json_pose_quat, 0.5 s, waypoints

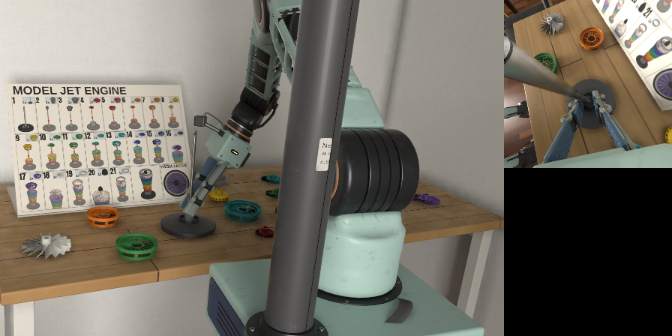R 616 33 818, 3 49 -87, 100 -4 1, 22. Base. Camera -577 409 1300, 88 -38 -30, -37 -93 10
{"arm": {"position": [0.616, 0.033, 0.818], "rotation": [0.171, -0.697, -0.672, -0.185], "gripper": 0.022}, "base": [0.000, 0.000, 0.000]}

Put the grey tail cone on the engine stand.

{"arm": {"position": [0.617, 0.032, 0.817], "rotation": [0.170, -0.697, -0.672, -0.184], "gripper": 0.040}}
